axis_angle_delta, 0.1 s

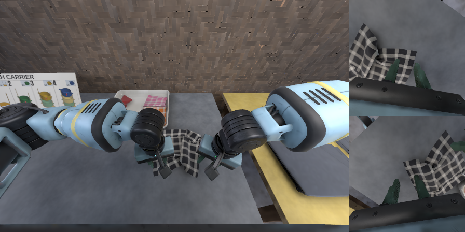R 366 -111 894, 7 16 -98, 40 90 18, 36. L 375 60 875, 1 -1 -100, -23 97 -1, 36. Base. Head 0 46. Camera 199 0 1301, 70 0 -72, 0 -100 0

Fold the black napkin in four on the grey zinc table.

right position: -1.0 -0.2 0.0; rotation: -0.01 -0.11 -0.99 1.2
left position: -0.8 -0.1 -0.1; rotation: 0.21 0.56 0.80 0.9
base: 0.0 0.0 0.0
